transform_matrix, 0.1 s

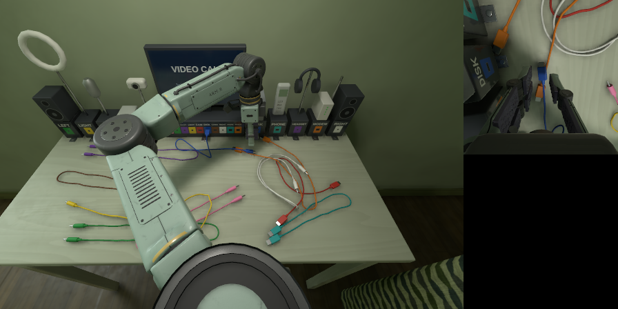R 735 -70 70, -11 -10 -99, -99 12 10, 27. Base. Head 0 50. Camera 233 0 572, 65 0 -76, 0 -100 0
matrix: -0.110 -0.988 -0.110 0.735 -0.988 0.121 -0.100 -0.070 0.112 0.098 -0.989 0.070; gripper: 0.027
base: 0.000 0.000 0.000
head: 0.002 0.868

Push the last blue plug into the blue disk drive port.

matrix: -0.075 -0.974 -0.212 0.736 -0.995 0.086 -0.044 -0.069 0.061 0.207 -0.976 0.060
